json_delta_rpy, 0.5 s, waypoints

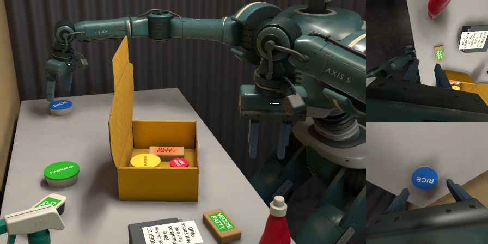R 593 -542 73, 17 -13 -98, 63 77 1, 95. L 339 287 202, -2 -6 -100, 90 -44 1, 40. Base. Camera 768 888 577, -36 -84 -40, -92 40 0

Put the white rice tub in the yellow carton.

{"right": {"position": {"x": 1.3, "y": -2.6, "z": -50.8}, "rotation": {"roll": -0.1, "pitch": -0.1, "yaw": 0.4}, "grip": 0.81}, "left": {"position": {"x": 0.0, "y": -0.2, "z": -0.2}, "rotation": {"roll": 0.1, "pitch": 0.0, "yaw": 0.4}}, "base": {"forward": -0.6, "left": 0.2, "turn_left": 0.0}}
